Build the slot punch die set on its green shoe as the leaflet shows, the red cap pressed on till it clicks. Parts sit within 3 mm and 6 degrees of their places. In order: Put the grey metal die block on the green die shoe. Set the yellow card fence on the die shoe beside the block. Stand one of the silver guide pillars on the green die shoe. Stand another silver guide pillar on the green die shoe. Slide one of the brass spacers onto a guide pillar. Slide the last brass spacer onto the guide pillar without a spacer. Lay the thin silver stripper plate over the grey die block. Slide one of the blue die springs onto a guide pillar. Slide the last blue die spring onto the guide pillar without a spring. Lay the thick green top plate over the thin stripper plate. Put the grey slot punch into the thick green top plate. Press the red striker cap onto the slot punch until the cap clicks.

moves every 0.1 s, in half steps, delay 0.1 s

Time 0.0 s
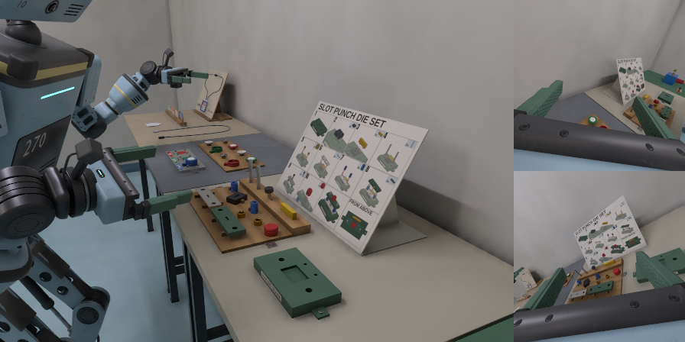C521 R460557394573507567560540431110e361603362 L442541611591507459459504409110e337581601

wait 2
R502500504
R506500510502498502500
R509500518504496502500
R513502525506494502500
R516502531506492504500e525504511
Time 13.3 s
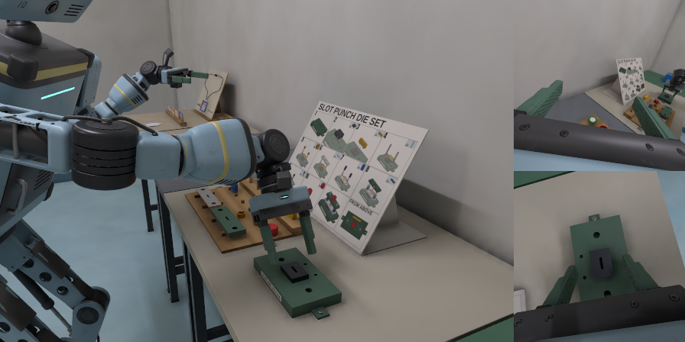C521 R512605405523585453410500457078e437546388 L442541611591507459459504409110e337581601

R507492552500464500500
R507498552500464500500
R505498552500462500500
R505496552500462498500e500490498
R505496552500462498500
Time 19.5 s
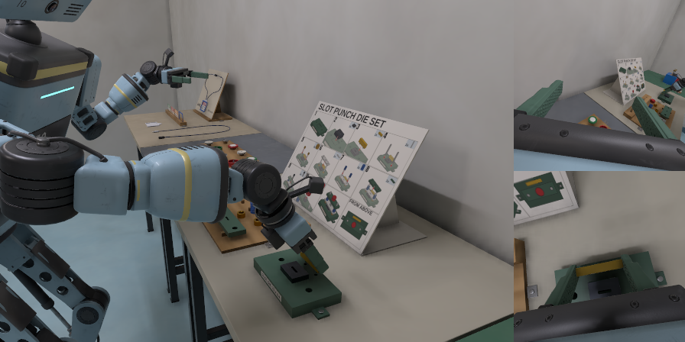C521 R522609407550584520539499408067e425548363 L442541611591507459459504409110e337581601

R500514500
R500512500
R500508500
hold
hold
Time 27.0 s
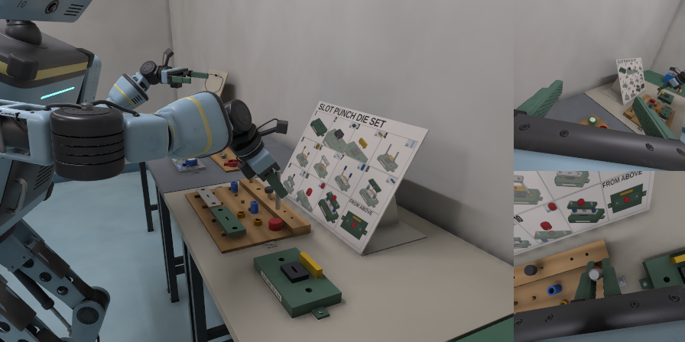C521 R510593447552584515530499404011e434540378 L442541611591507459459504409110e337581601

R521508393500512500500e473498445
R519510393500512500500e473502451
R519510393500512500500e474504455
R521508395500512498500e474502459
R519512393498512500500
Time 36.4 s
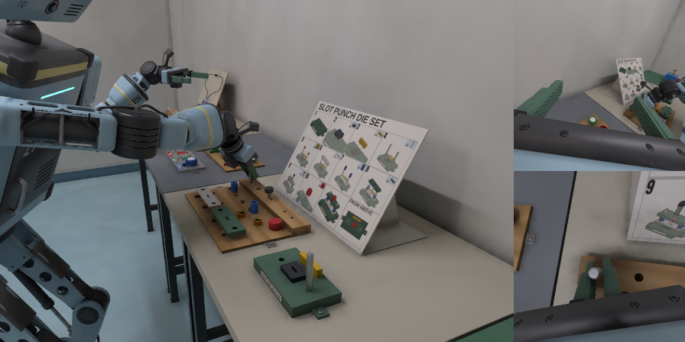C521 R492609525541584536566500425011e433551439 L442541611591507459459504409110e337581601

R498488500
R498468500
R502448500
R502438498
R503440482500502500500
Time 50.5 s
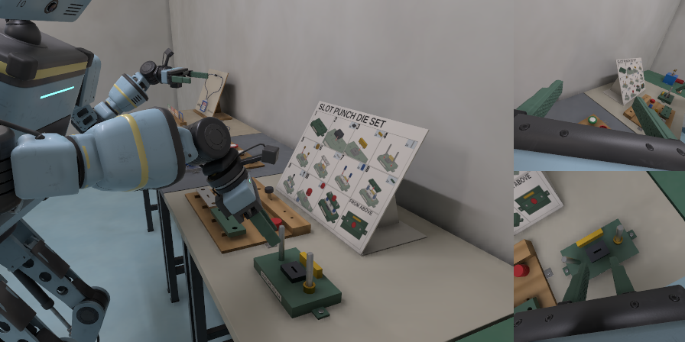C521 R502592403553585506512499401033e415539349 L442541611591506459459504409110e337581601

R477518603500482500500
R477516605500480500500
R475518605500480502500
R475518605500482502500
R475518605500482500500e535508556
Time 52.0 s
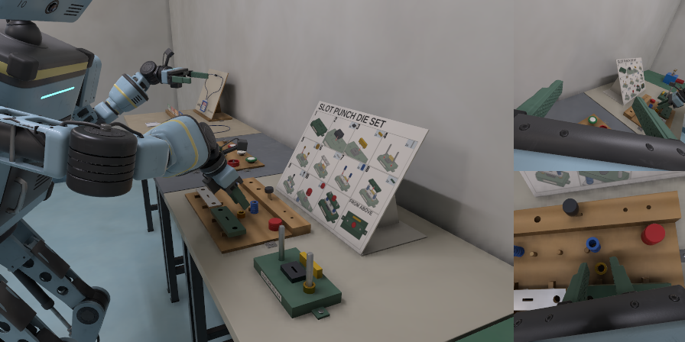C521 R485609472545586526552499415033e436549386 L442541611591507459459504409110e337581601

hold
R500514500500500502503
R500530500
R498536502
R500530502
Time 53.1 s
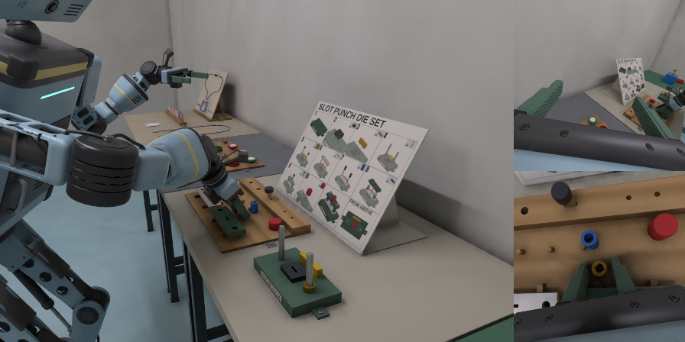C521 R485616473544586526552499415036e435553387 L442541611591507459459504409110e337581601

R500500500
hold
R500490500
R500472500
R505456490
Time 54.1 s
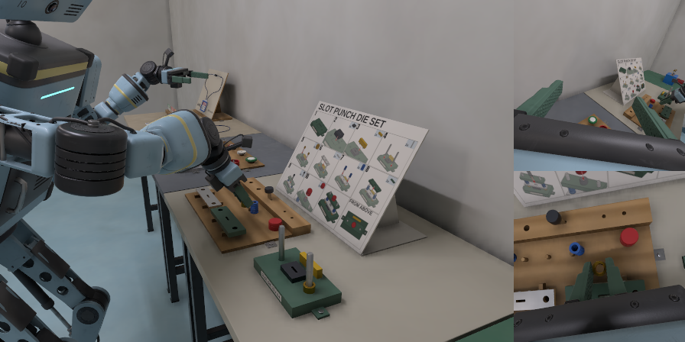C521 R490603462546586523547499412021e434545379 L442541611591506459459504409110e337581601

R539464404500518500500e477480447
R537464404500518500500e478480453
R539464404498518500500e478478457
R539466404498516500500e478480461
R537468406500516500500e480484467
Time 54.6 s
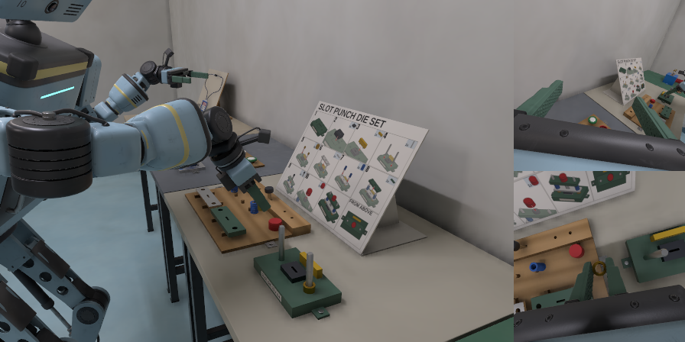C521 R500593435549586515532499405021e428540365 L442541611591507459459504409110e337581601

R537468410500516500500e481484471
R529488430500514500500
R516514461
R505524486
R502514498
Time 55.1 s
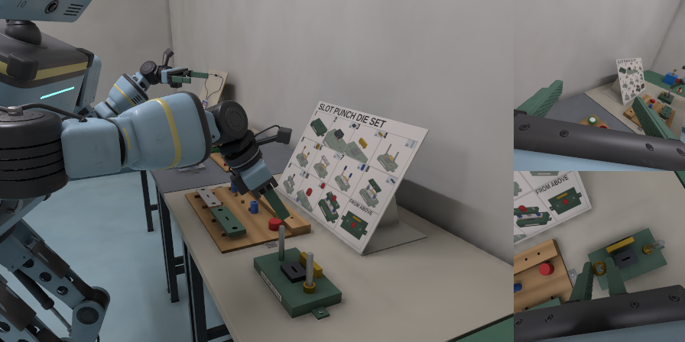C521 R508589416550586510520499402021e424537358 L442541611591507459459504409110e337581601

R500504500
hold
hold
R498504502
R498510502500502500500
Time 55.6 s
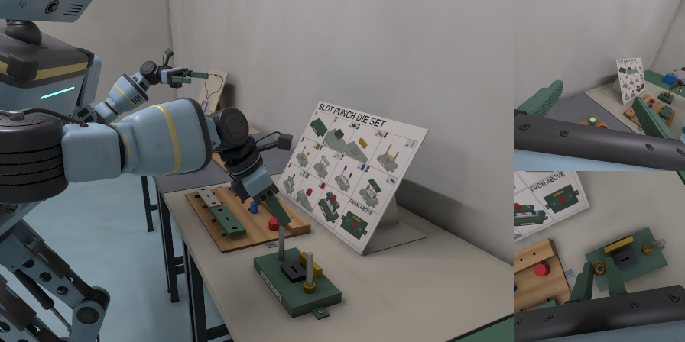C521 R508591415550586509520499402021e423538358 L442541611591507459459504409110e337581601

R498512502
R500512502
R500520500
R500530500
R500538500
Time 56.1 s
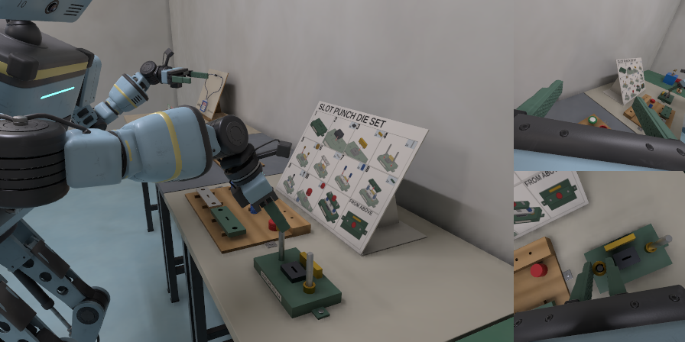C521 R508596415550586509519499402021e424540359 L442541611591507459459504409110e337581601

R500540500
R500542500
R500544500
R500544500
R500540500
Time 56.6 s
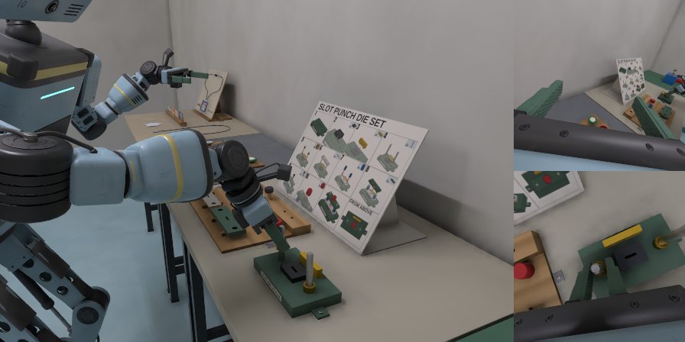C521 R508607415550586509519499402021e424545360 L442541611591507459459504409110e337581601

R500530500
R500518500e502502504
hold
hold
hold
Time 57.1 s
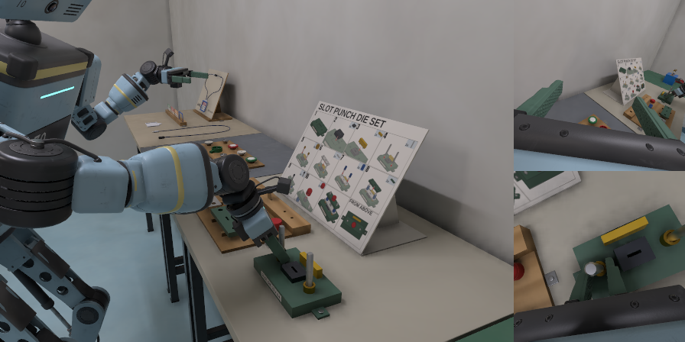C521 R508612415551586509519499402021e424548361 L442541611591507459459504409110e337581601

R500502498500500502510
hold
R500502500
hold
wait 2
R488480499500500500503
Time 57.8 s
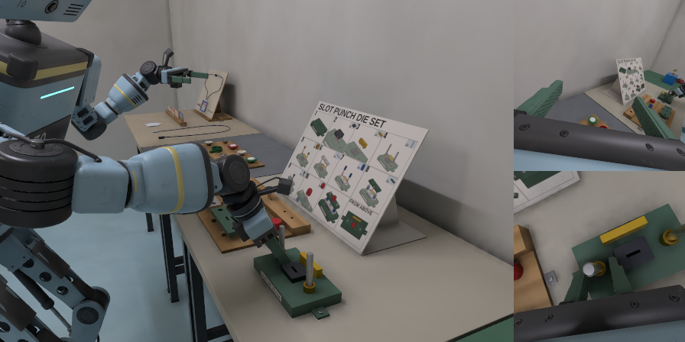C521 R508613415550586509519499402030e424548361 L442541611591507459459504409110e337581601

R474460499
R466444502500496500500
R461446512498488502500
R464462532494478502500
R466486550490470505500
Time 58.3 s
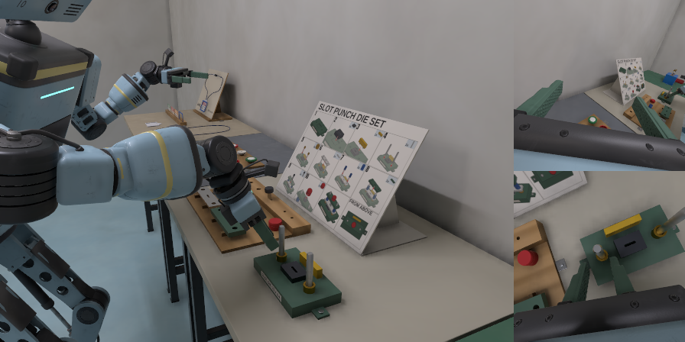C521 R501602416549586511523499403033e421543356 L442541611591506459459504409110e337581601

R471500560488466507500e519486521
R471502560488466507500
R471502560488466507500
R471502560488466507500
R473504559490466506500
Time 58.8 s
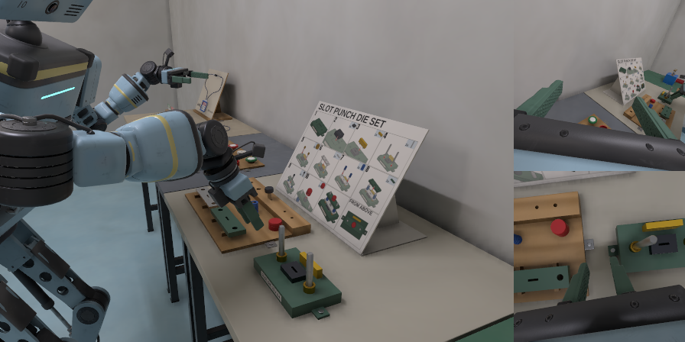C521 R493601431541590515551491415033e425540361 L442541611591507459459504409110e337581601

R473502559490466505500
R471502558490466505500
R471502558490466506500
R471502558488468507500
R473502557488468505500e522490547
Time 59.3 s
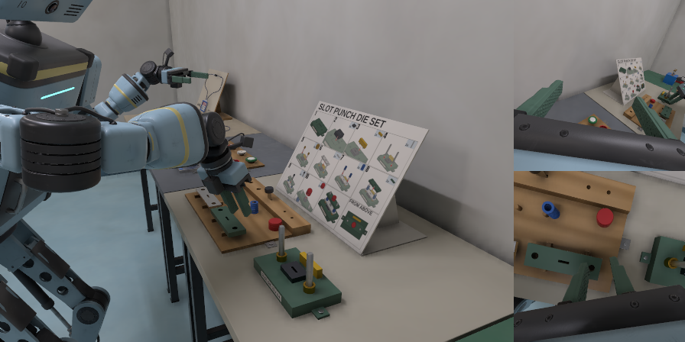C521 R485602447531594518576487436033e431540370 L442541611591507459459504409110e337581601

R473502557490466505500e520490547
R471502558490466506500
R471502558490466506500
R471502558490466506500
R471502556488466505500
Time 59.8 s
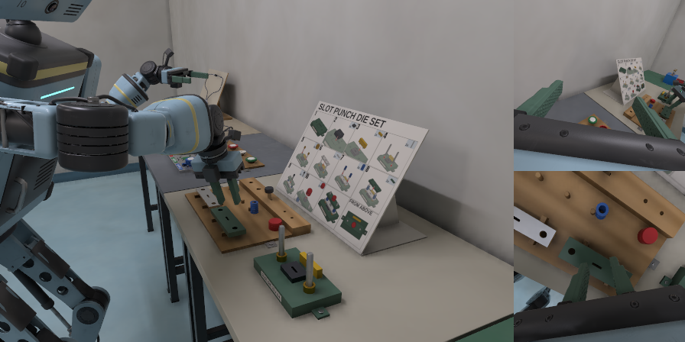C521 R477602463520597516593487465033e436538384 L442541611591507459459504409110e337581601

R471502556488466505500
R473502555490466506500
R473502557490466506500
R471502556490466505500
R471502556490466505500
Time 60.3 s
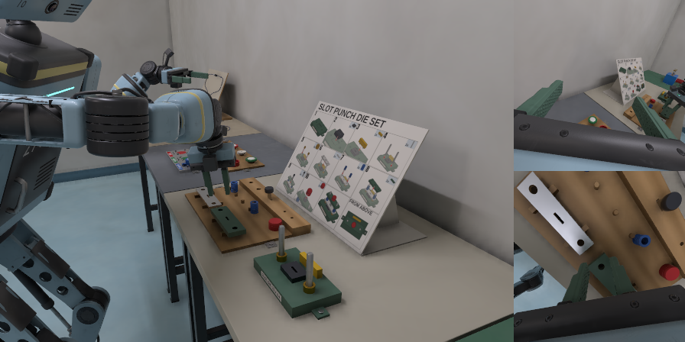C521 R470603478510599511599490497033e440538400 L442541611591507459459504409110e337581601

R473502555488468505500
R473502555488468507500
R473504555490466506500
R475510551490468505500
R482522535494478502500
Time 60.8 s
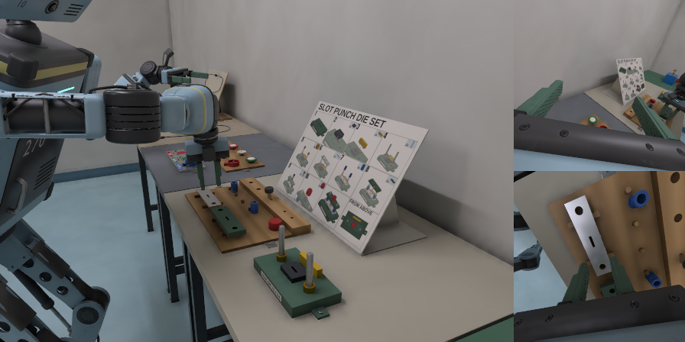C521 R462603493503600503596497529033e440538418 L442541611591507459459504409110e337581601

R491530514498490502500
R498522502
R500508500
hold
hold
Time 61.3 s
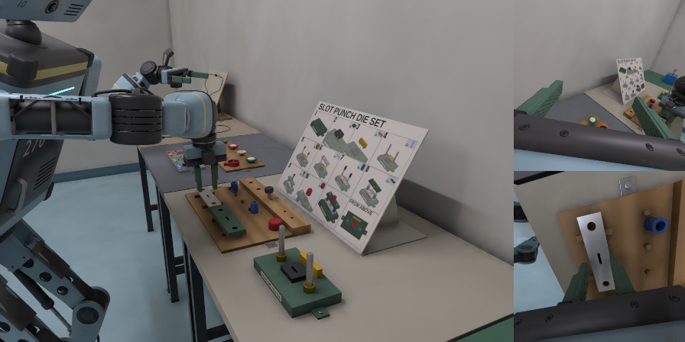C521 R460608498501600500592499539033e438541425 L442541611591507459459504409110e337581601

R502516502500502500517
R502530502
R500534502
R500528502
R500518500
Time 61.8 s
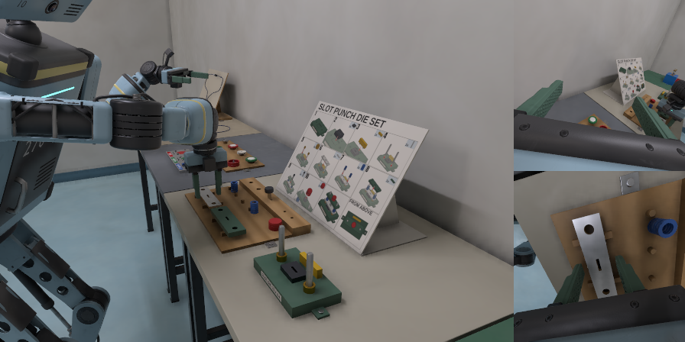C521 R460614498501600500592499539050e438544426 L442541611591507459459504409110e337581601

hold
hold
hold
R500500500500500500460
R500500500500500502460
R500500500500500502460
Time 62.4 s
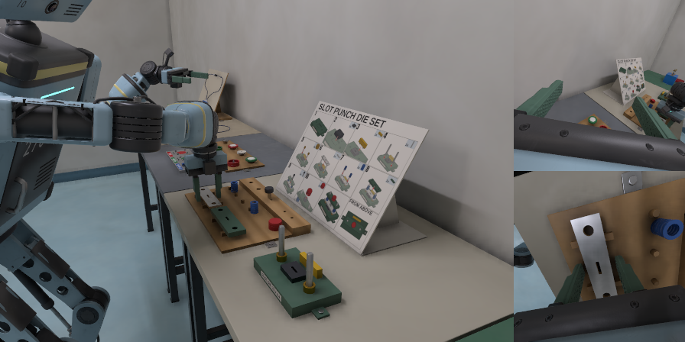C521 R460615498501600500592499539042e438545426 L442541611591507459459504409110e337581601

R498500500500500500490
R498490500500500500490
R500470500500500500490
R507456490
R518452467
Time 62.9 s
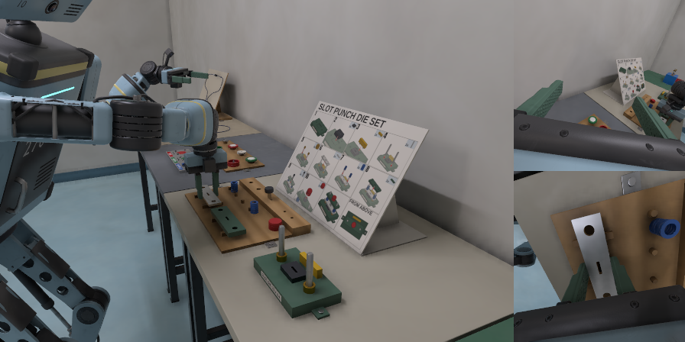C521 R460613498500600500592500539035e438543426 L442541611591507459459504409110e337581601

R533458442
R546468420
R551478409500500500500
R551478405e504478430
R551478405
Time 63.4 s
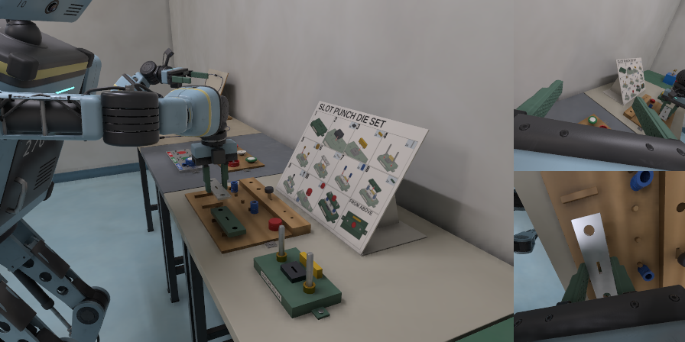C521 R469603482500600500592500539035e440538411 L442541611591507459459504409110e337581601

R553478407
R553480405
R553478405498500498500
R551478407
R551478407
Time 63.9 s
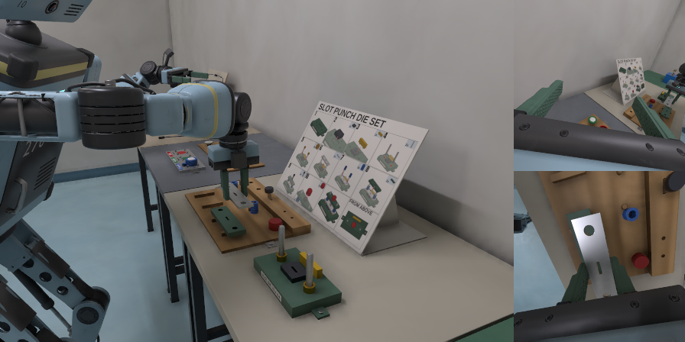C521 R483597456501600500592500539035e439533393 L442541611591507459459504409110e337581601

R553478405
R553478405
R553478405498500500500
R551478407
R551478407
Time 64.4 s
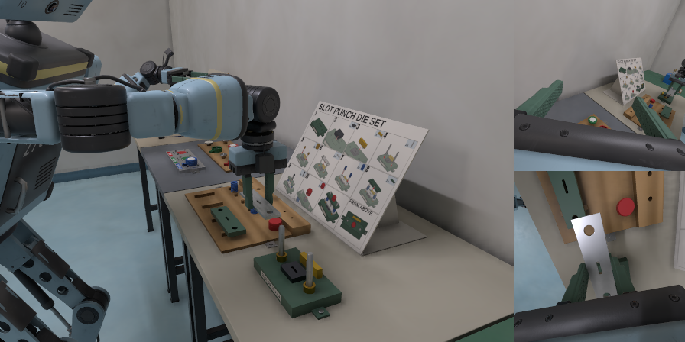C521 R497591430501600499592500539035e437531383 L442541611591507459459504409110e337581601

R553478407
R552488411
R544506422498498498500
R531524444
R517536473
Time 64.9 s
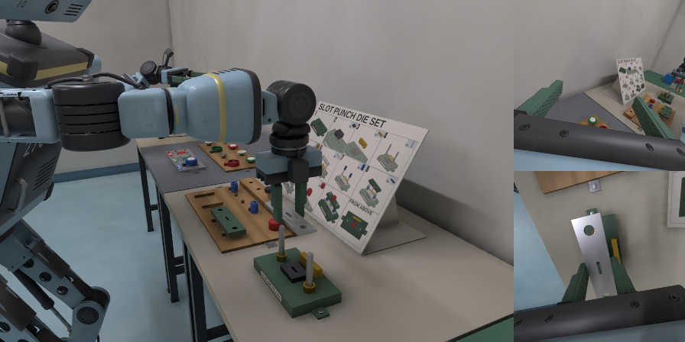C521 R511587406501600499592500539035e437531384 L442541611591507459459504409110e337581601

R504532494
R500516500
hold
hold
hold
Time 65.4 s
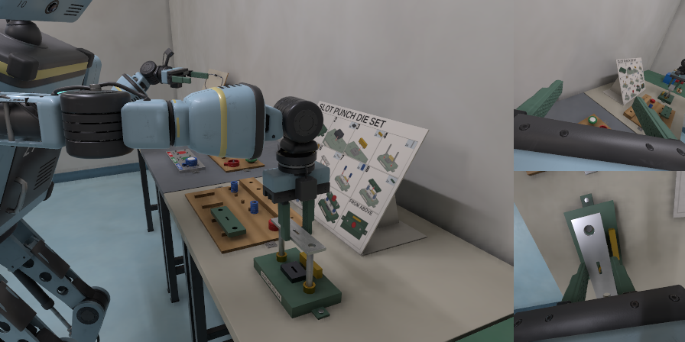C521 R513593402501600498592500539035e437534386 L442541611591507459459504409110e337581601

R498506500502502502500
R496510500504502502500
R496512500
R498514500
R498522500
R500532500
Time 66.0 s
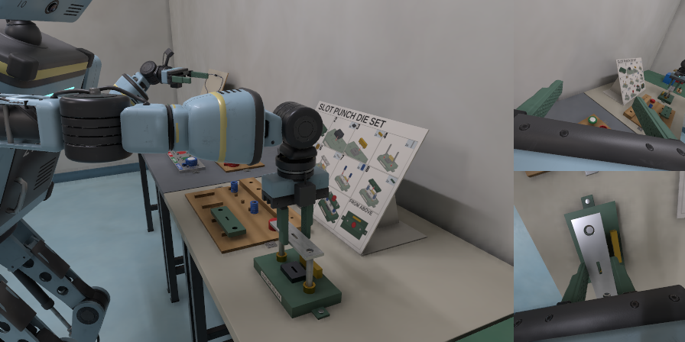C521 R512596402500600500592500539035e437536385 L442541611591507459459504409110e337581601

R500542500
R500546500
R500544500
R500542500
R500532500
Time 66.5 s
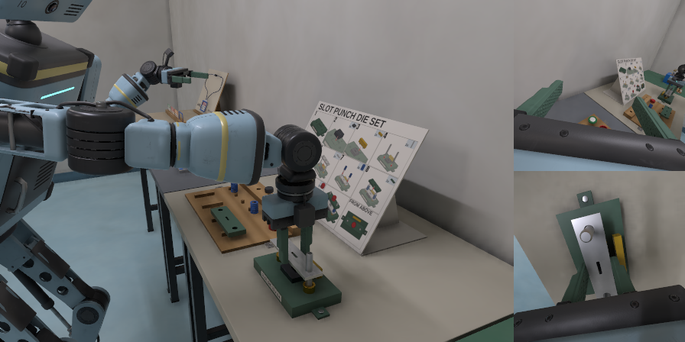C521 R512606402500600500592500539035e437541386 L442541611591507459459504409110e337581601

R500520500
hold
hold
hold
R500502500500500500510
R500502500500500500504
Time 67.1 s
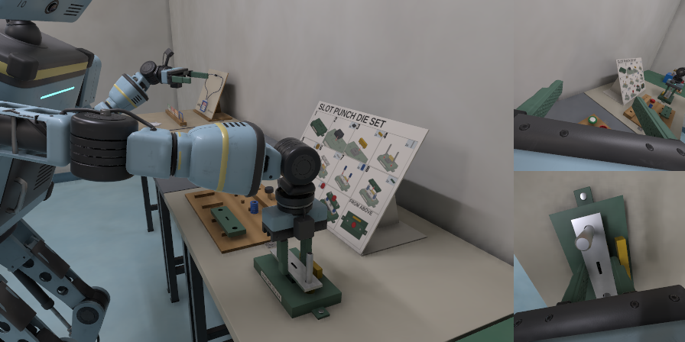C521 R512611402500600500592500539035e437544388 L442541611591507459459504409110e337581601

hold
hold
hold
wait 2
R500474500
R500446502
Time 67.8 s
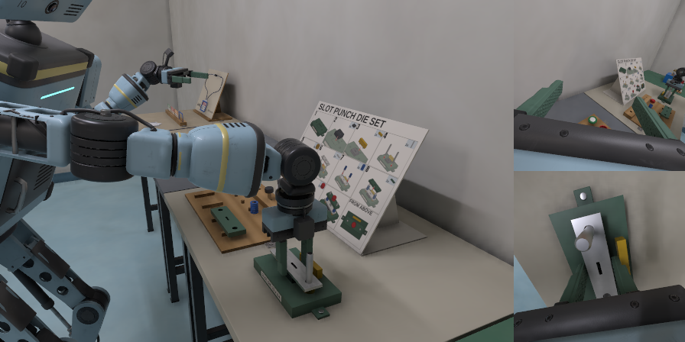C521 R512611402500600500592500539039e437544388 L442541611591507459459504409110e337581601

R500422502502502500500
R498418508502506500500
R493430524506516498500
R488452545510526495500
R487478553510532495500e491482478
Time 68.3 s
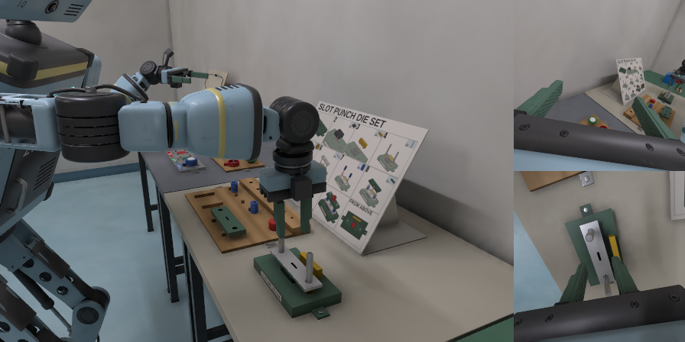C521 R511592406502600503595497531039e437535383 L442541611591507459459504409110e337581601

R487496555512534495500
R487504555512534495500
R487508555512534495500
R489508555512534493500
R489508553512536493500
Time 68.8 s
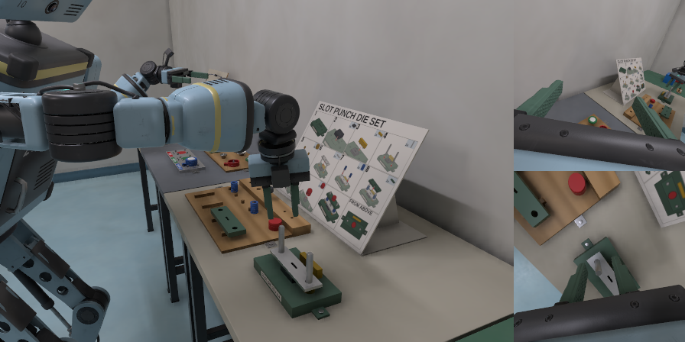C521 R508591421510599511600490499039e435533378 L442541611591507459459504409110e337581601

R489508553512536495500
R489508555512534495500
R489508555512534493500
R487508555512534493500
R487508553512534495500
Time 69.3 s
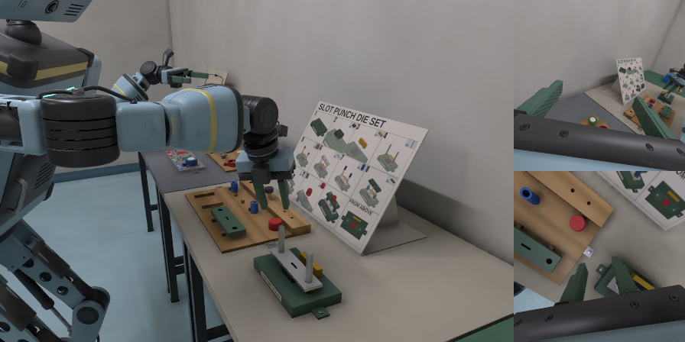C521 R505594436520596517593486466039e434534377 L442541611591507459459504409110e337581601

R489508553512534495500
R489508553512534493500
R489508553512534493500
R489508551512534495500
R487508551512534495500
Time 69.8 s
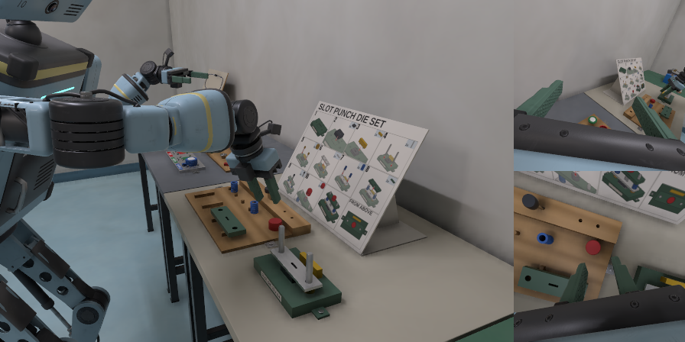C521 R501596450531593519576487437039e435536380 L442541611591507459459504409110e337581601

R487508553510536494500e510498530
R489508553510536494500
R489506553512534495500
R486508549512534495500
R488508549512534493500
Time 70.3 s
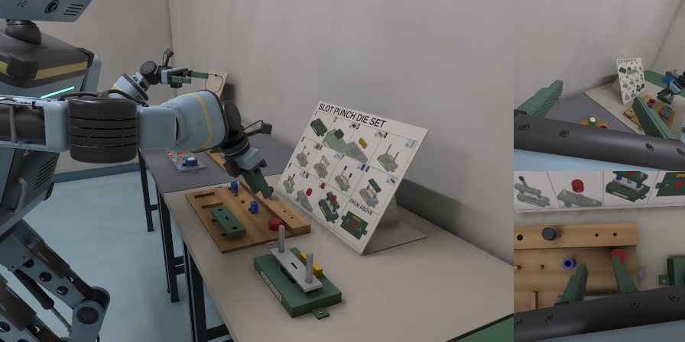C521 R498598464542589516551491415039e438537388 L442541611591507459459504409110e337581601

R489508551512534493500
R489510551512534495500
R488516549510534495500
R492528530506524496500
R495532514504510498500
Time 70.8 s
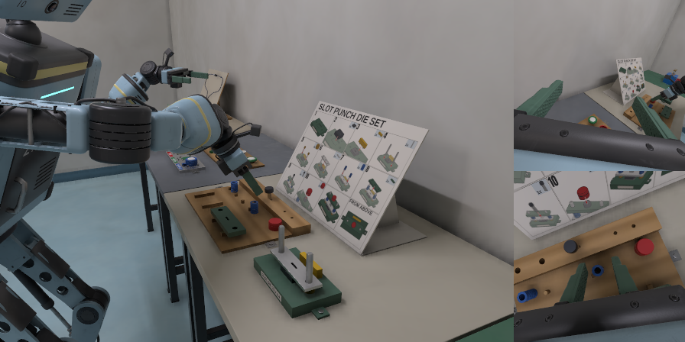C521 R495601478551585510523498403039e440541400 L442541611591507459459504409110e337581601

R498522502
R500508500
hold
hold
R500512500500500500497
R500524500500502498500
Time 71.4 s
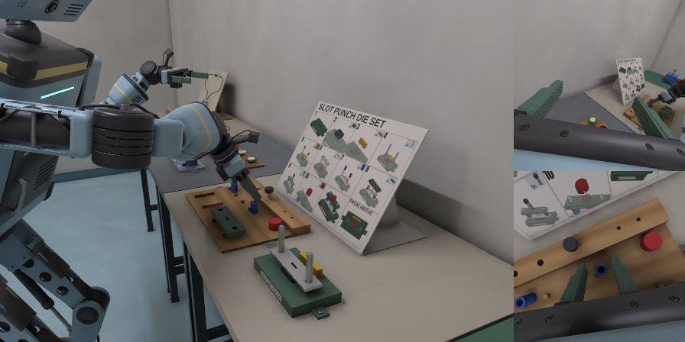C521 R495605479552585510520499402039e439544402 L442541611591507459459504409110e337581601

R500530502
R500528502e500508506
R500524500
R500520500
R500512500
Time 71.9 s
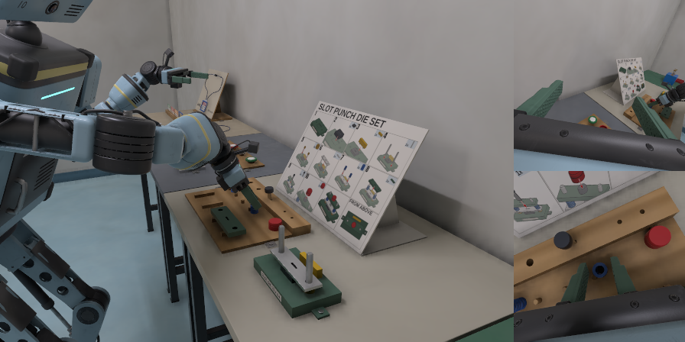C521 R495612479553585510520499402036e439547403 L442542611591507459459504409110e337581601

hold
hold
R500500500
R500500500500500500464
hold
hold
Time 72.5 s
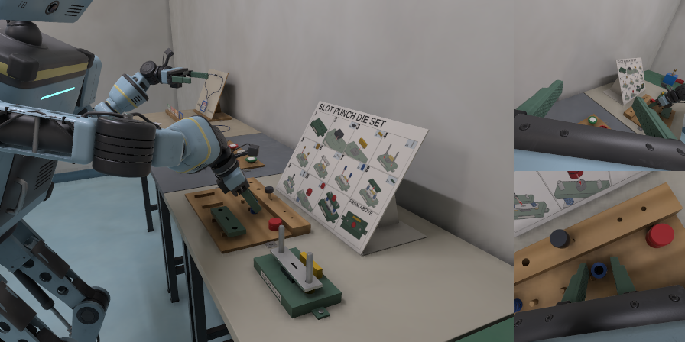C521 R495614479553584510520499402029e439548403 L442541611591507459459504409110e337581601

hold
R500496500
R500476500
R500450500
R502430500
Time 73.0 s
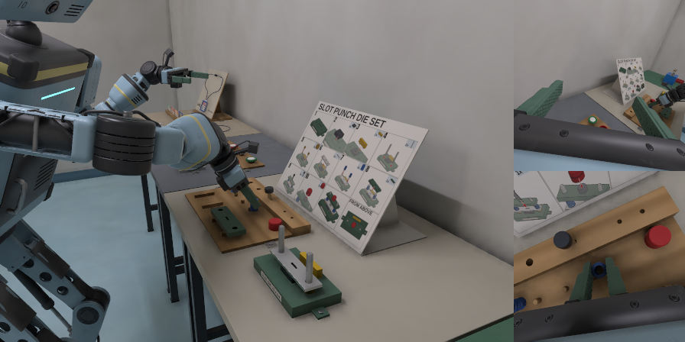C521 R495610479553584510520499402021e439547403 L443541611591507459459504409110e337581601

R502424496
R507426476500502500500
R514434453
R522454425500506500500e491468438
R529476402500508500500e486478429
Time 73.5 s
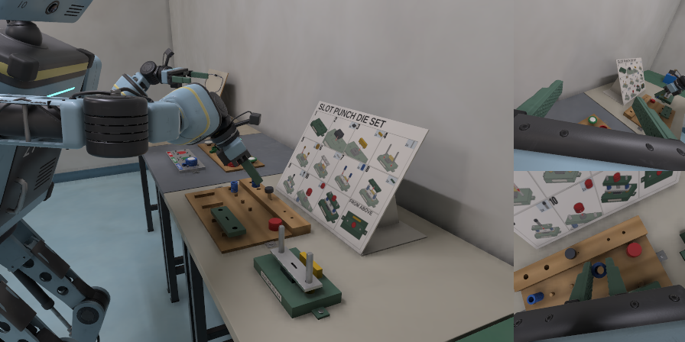C521 R497591472553584509518499402021e440538397 L442541611591506459459504409110e337581601

R531488392500508502500
R530492390500508502500
R531490392500508500500
R531492392498508500500
R531492392498508500500e473492441
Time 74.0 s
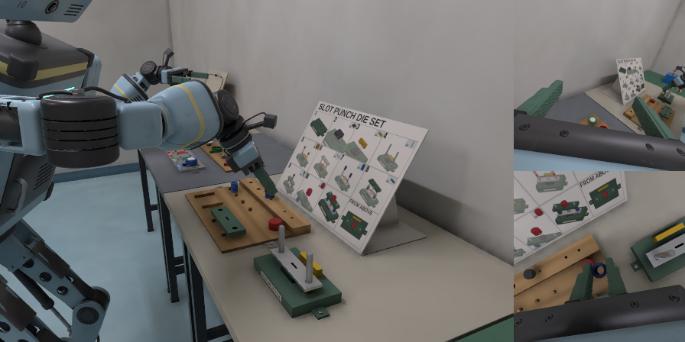C521 R505588443553585505511499401021e434535377 L442541611591507459459504409110e337581601

R531492392500508500500e469490441
R530490390500508498500e471494449
R532488390500508500500e472496455
R531490392500508500500e474498461
R531492392500508500500e476498465
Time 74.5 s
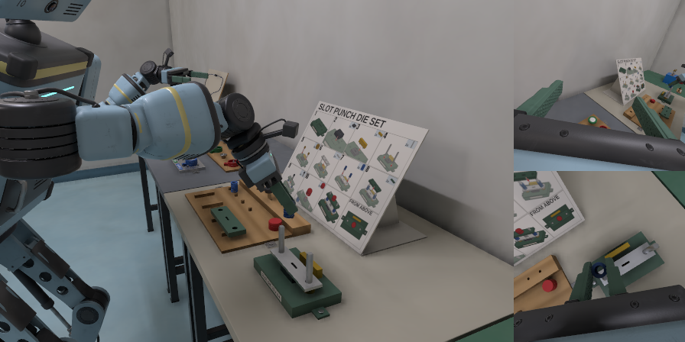C521 R513585413553585501503499400021e427533363 L442541611591506459459504409110e337581601

R529494394500508500500
R527498404500506500500
R519512437500504498500
R509530472
R502522492
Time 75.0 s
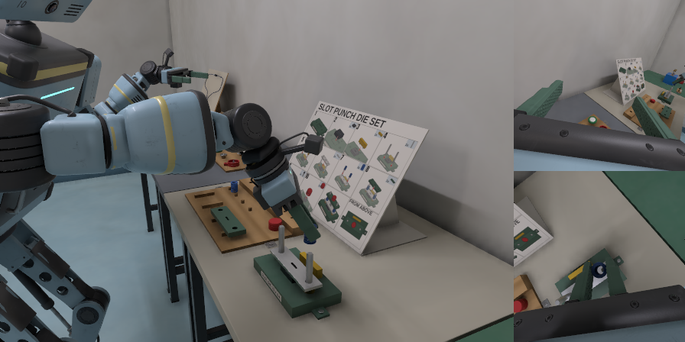C521 R519587390553585499498499400021e422534356 L442541611591507459459504409110e337581601

R500508500
hold
hold
R500504500
R498510500
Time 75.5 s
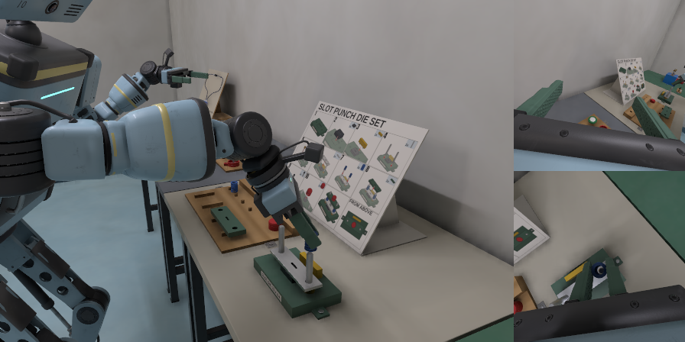C521 R520589390553585498498499400021e422535356 L442541611591507459459504409110e337581601

R498512500
R500514500
R500520502
R500528502
R500536500
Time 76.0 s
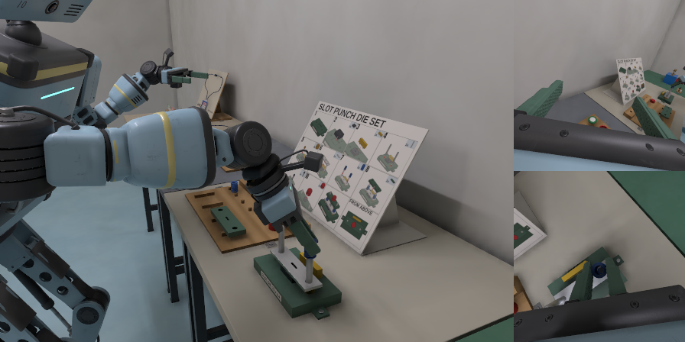C521 R519593390553585498498499400021e422537356 L442541611591507459459504409110e337581601

R500542498
R500544500
R500542500
R498532500
R500518500
